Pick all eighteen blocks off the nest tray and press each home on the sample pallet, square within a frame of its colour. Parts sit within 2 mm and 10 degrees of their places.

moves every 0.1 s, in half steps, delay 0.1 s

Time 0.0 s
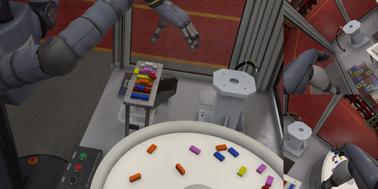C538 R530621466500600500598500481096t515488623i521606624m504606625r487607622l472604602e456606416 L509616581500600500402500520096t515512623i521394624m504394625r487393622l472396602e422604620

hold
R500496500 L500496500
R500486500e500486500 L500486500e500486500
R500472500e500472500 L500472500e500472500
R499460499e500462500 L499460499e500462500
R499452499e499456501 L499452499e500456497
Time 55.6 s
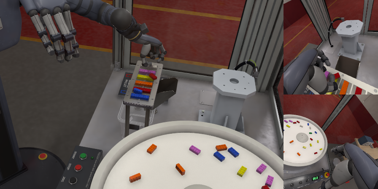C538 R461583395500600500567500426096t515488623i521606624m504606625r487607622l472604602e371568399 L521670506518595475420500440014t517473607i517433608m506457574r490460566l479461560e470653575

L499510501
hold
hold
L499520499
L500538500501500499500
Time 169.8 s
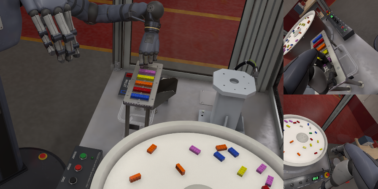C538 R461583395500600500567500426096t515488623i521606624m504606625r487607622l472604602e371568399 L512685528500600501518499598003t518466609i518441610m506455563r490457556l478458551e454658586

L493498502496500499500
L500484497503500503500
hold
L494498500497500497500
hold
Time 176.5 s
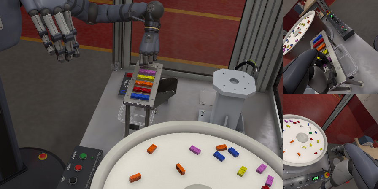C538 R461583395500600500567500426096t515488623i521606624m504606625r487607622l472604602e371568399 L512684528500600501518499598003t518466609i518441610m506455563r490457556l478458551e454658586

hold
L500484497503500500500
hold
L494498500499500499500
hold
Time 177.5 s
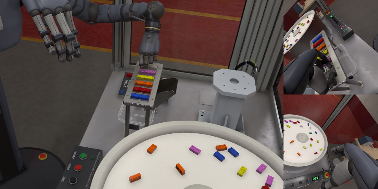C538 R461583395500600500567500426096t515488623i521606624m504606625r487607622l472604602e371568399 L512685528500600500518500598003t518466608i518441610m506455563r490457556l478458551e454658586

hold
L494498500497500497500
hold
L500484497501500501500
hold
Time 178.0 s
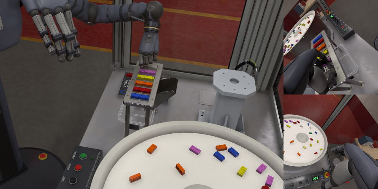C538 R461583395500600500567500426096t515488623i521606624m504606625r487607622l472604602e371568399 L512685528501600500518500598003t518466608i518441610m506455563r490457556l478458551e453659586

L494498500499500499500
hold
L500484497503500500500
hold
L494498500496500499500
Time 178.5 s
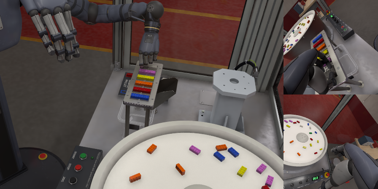C538 R461583395500600500567500426096t515488623i521606624m504606625r487607622l472604602e371568399 L512684528500600501518499598003t518466609i518441610m506455563r490457556l478458551e454658586

hold
L500484497503500500500
L504480496506502503500
L500488497500500500500
L499492499
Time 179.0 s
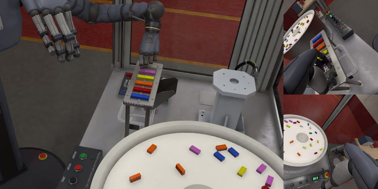C538 R461584395500600500567500426096t515488623i521606624m504606625r487607622l472604602e371568399 L512684528499600502519498598003t518466609i519441610m506455563r490457556l478458551e455658586

hold
L499492499
hold
hold
L494500500497500497500
L490504502
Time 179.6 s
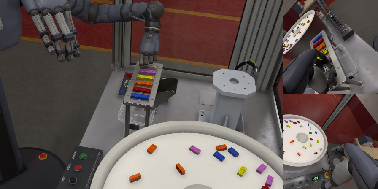C538 R461583395500600500567500426096t515488623i521606624m504606625r487607622l472604602e371568399 L512684528500600501518499598003t518466609i519441610m506455563r490457556l478458551e454658586

L497492497501500501500
L503480494504502504500
L497492497501502501500
L492502500496500496500
L496492499499500499500
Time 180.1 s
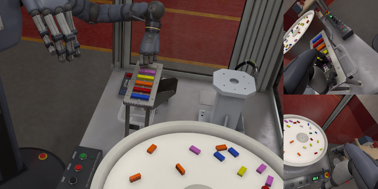C538 R461584395500600500567500426096t515488623i521606624m504606625r487607622l472604602e371568399 L512684528500600501519499598003t518466609i519441610m506455563r490457556l478458551e454658586

L501480496506500503500
L499492499501500501500
L493502502494500497500
L496492499499500499500
L501482496504500501500
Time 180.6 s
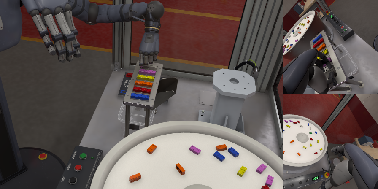C538 R461583395500600500567500426096t515488623i521606624m504606625r487607622l472604602e371568399 L512684528501600499518500598003t518466608i518441610m506455563r490457556l478458551e454659586

L497492497501500501500
L493502502496500496500
L496492499499500499500
L501482496506500503500
L499492499501500501500
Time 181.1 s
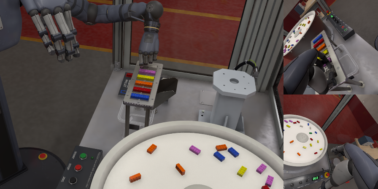C538 R461583395500600500567500426096t515488623i521606624m504606625r487607622l472604602e371568399 L512684528501600500518500598003t518466609i518441610m506455563r490457556l478458551e454658586

L493502502494500497500
L496492499499500499500
L501482496506502503500
L499492499501502501500
L493502502494500497500
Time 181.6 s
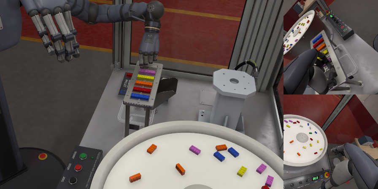C538 R461583395500600500567500426096t515488623i521606624m504606625r487607622l472604602e371568399 L512684528499600502519499598003t518466609i518441610m506455563r490457556l478458551e455658586

L496492499499498499500
L501482496504500501500
L497492497
L493502502497500497500
L496492499499500499500
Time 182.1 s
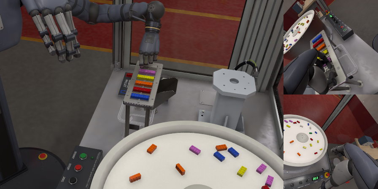C538 R461584395500600500567500426096t515488623i521606624m504606625r487607622l472604602e371568399 L512684528500600501518499598003t518466609i519441610m506455563r490457556l478458551e454658586

L501482496503500503500
L499492499500500500500
L493502502496500496500
L496492499499500499500
L503482494506500503500
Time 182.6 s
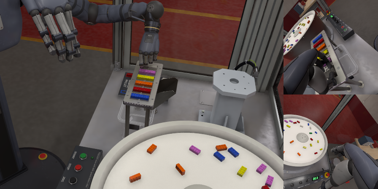C538 R461583395500600500567500426096t515488623i521606624m504606625r487607622l472604602e371568399 L512684528501600499518500598003t518466608i518441610m506455563r490457556l478458551e453659586

L499492499501502501500
L493502502494500497500
L496492499499500499500
L501482496506500503500
L499492499501500501500
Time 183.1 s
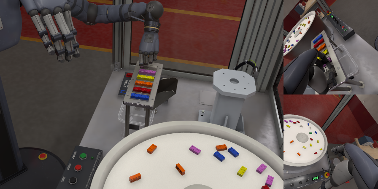C538 R461583395500600500567500426096t515488623i521606624m504606625r487607622l472604602e371568399 L512684528501600500518500598003t518466609i518441610m506455563r490457556l478458551e454658586

L493502502494500497500
L496492499499500499500
L501482496506500503500
L497492497501500501500
L493502502496500496500
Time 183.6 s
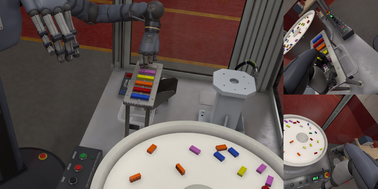C538 R461583395500600500567500426096t515488623i521606624m504606625r487607622l472604602e371568399 L512684528499600502518499598003t518466609i518441610m506455563r490457556l478458551e455658586

L496492499499500499500
L501482496504502501500
L499492499501502501500
L493502502494500497500
L496492499499500499500
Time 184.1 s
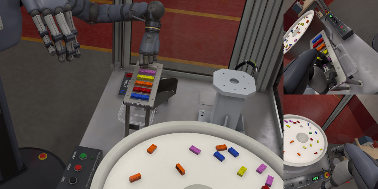C538 R461584395500600500567500426096t515488623i521606624m504606625r487607622l472604602e371568399 L512684528500600501519499598003t518466609i519441610m506455563r490457556l478458551e454658586

L501482496506500503500
L499492499501500501500
L493502502494500497500
L496492499499500499500
L501482496506500503500
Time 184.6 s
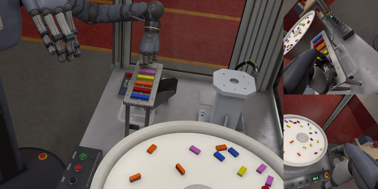C538 R461583395500600500567500426096t515488623i521606624m504606625r487607622l472604602e371568399 L512684528501600499518500598003t518466608i518441610m506455563r490457556l478458551e454659586

L497492497501500501500
L493502502496500496500
L496492499499500499500
L501482496504500501500
L499492499501500501500
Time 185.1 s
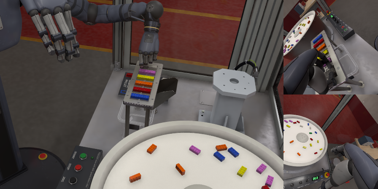C538 R461583395500600500567500426096t515488623i521606624m504606625r487607622l472604602e371568399 L512684528501600500518500598003t518466609i518441610m506455563r490457556l478458551e454658586

L493502502494500497500
L496492499499500499500
L501482496506502503500
L499492499501502501500
L493502502494500497500
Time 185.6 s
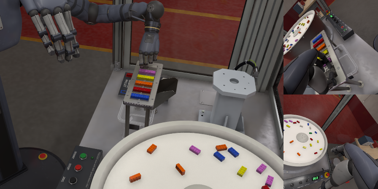C538 R461583395500600500567500426096t515488623i521606624m504606625r487607622l472604602e371568399 L512684528499600502519499598003t518466609i518441610m506455563r490457556l478458551e455658586

L496492499499498499500
L501482496506500503500
L497492497501502501500
L493502502496500496500
L496492499499500499500
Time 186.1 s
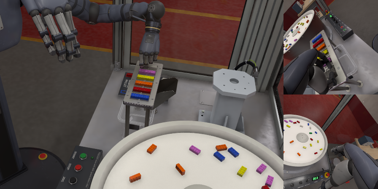C538 R461584395500600500567500426096t515488623i521606624m504606625r487607622l472604602e371568399 L512684528499600501519499598003t518466609i519441610m506455563r490457556l478458551e454658586

L501482496504500501500
L499492499501500501500
L493502502494500497500
L496492499499500499500
L501482496506500503500
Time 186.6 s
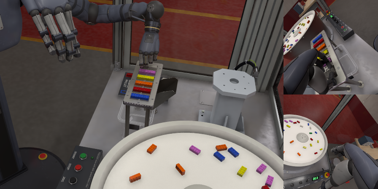C538 R461583395500600500567500426096t515488623i521606624m504606625r487607622l472604602e371568399 L512684528501600499518501598003t518466608i518441610m506455563r490457556l478458551e453659586

L499492499501500501500
L493502502494500497500
L496492499499500499500
L503480494506502503500
L501484496504502501500
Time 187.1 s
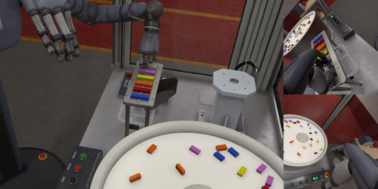C538 R461583395500600500567500426096t515488623i521606624m504606625r487607622l472604602e371568399 L512684528500600500518500598003t518466609i518441610m506455563r490457556l478458551e454659586

L499492499497500497500
hold
hold
hold
hold
L494500500499500499500
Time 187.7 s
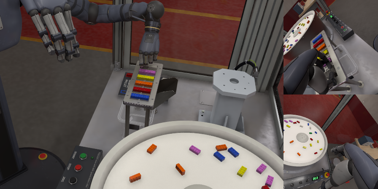C538 R461583395500600500567500426096t515488623i521606624m504606625r487607622l472604602e371568399 L512684528500600500519500598003t518466609i519441610m506455563r490457556l478458551e454658586

L492504500
L497492497501500501500
L503480494504500504500
L499492499500500500500
L493502502496500496500
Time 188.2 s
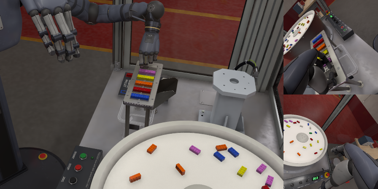C538 R461584395500600500567500426096t515488623i521606624m504606625r487607622l472604602e371568399 L512684528499600501518499598003t518466609i518441610m506455563r490457556l478458551e455658586

L496492499499500499500
L501480496506500503500
L499492499501500501500
L493502502494500497500
L496492499499500499500
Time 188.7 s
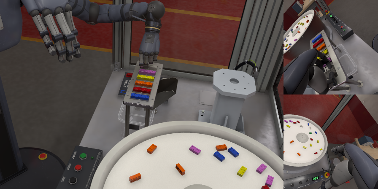C538 R461584395500600500567500426096t515488623i521606624m504606625r487607622l472604602e371568399 L512684528499600501518499598003t518466609i519441610m506455563r490457556l478458551e454658586

L503482494504500501500
L499492499501502501500
L493502502496500496500
L496492499499500499500
L501482496504500501500
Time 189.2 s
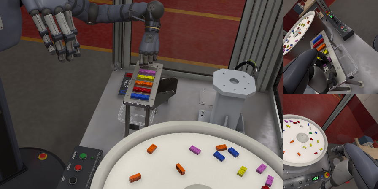C538 R461583395500600500567500426096t515488623i521606624m504606625r487607622l472604602e371568399 L512684528501600500518500598003t518466608i518441610m506455563r490457556l478458551e453659586

L499492499501500501500
L493502502496500499500
L496492499499500499500
L501480496504500501500
L499492499501500501500
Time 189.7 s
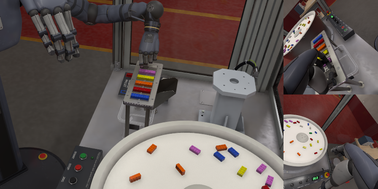C538 R461583395500600500567500426096t515488623i521606624m504606625r487607622l472604602e371568399 L512684528500600500518500598003t518466609i518441610m506455563r490457556l478458551e454659586

L493502502494500497500
L496492499499500499500
L503482494506502503500
L499492499501502501500
L493502502496500496500
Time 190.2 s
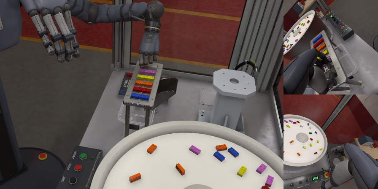C538 R461583395500600500567500426096t515488623i521606624m504606625r487607622l472604602e371568399 L512684528499600502519499598003t518466609i518441610m506455563r490457556l478458551e455658586

L496492499499500499500
L501482496504500501500
L499492499501500501500
L493502502494500497500
L496492499499500499500
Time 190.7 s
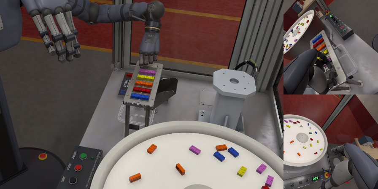C538 R461584395500600500567500426096t515488623i521606624m504606625r487607622l472604602e371568399 L512684528500600501519499598003t518466609i519441610m506455563r490457556l478458551e454658586

L503482494506500503500
L499492499501500501500
L493502502494500497500
L496492499499500499500
L501482496506500503500
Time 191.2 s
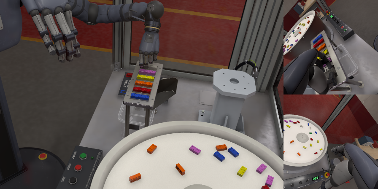C538 R461583395500600500567500426096t515488623i521606624m504606625r487607622l472604602e371568399 L512684528501600499518500598003t518466608i518441610m506455563r490457556l478458551e454659586

L499492499501500501500
L493502502496500496500
L496492499499500499500
L501482496503500503500
L499492499500502500500
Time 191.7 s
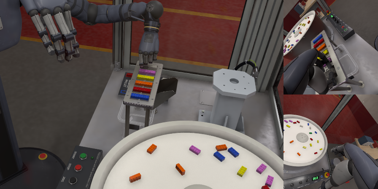C538 R461583395500600500567500426096t515488623i521606624m504606625r487607622l472604602e371568399 L512684528501600500518500598003t518466609i518441610m506455563r490457556l478458551e454659586

L493502502496500496500
L496492499500500500500
L503482494504500504500
L499492499501500501500
L493502502496500496500
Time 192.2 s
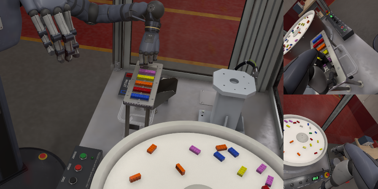C538 R461583395500600500567500426096t515488623i521606624m504606625r487607622l472604602e371568399 L512684528499600502518499598003t518466609i518441610m506455563r490457556l478458551e455658586

L496492499499500499500
L501482496503500503500
L499492499501502501500
L493502502496500496500
L496492499499500499500
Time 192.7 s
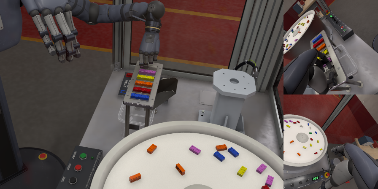C538 R461584395500600500567500426096t515488623i521606624m504606625r487607622l472604602e371568399 L512684528499600501519499598003t518466609i519441610m506455563r490457556l478458551e454658586

L501482496504500504500
L499492499501500501500
L493502502496500496500
L496492499500500497500
L501482496506502503500
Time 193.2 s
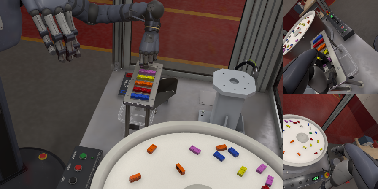C538 R461583395500600500567500426096t515488623i521606624m504606625r487607622l472604602e371568399 L512684528501600500518500598003t518466608i518441610m506455563r490457556l478458551e453659586

L499492499501502501500
L493502502494500497500
L496492499499500499500
L503482497503500503500
L499492499500500500500
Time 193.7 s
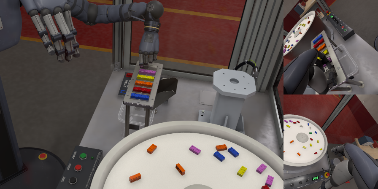C538 R461583395500600500567500426096t515488623i521606624m504606625r487607622l472604602e371568399 L512684528500600500518500598003t518466609i518441610m506455563r490457556l478458551e454658586

L492502500496500496500
L496492499499500499500
L503482497504500504500
L499492499501500501500
L492502500496500496500
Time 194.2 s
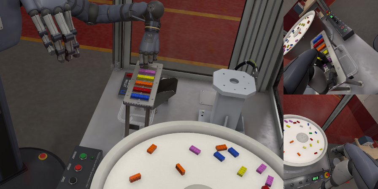C538 R461583395500600500567500426096t515488623i521606624m504606625r487607622l472604602e371568399 L512684528499600501518499598003t518466609i518441610m506455563r490457556l478458551e455658586

L496492499499500499500
L503482497504500504500
L499492499501500501500
L492504500496500496500
L496492499500500497500
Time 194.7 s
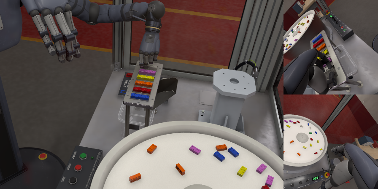C538 R461584395500600500567500426096t515488623i521606624m504606625r487607622l472604602e371568399 L512684528499600501518499598003t518466609i519441610m506455563r490457556l478458551e454658586

L503482497504502504500
L499492499501502501500
L492502500496500496500
L496492499499500499500
L504482496504500504500
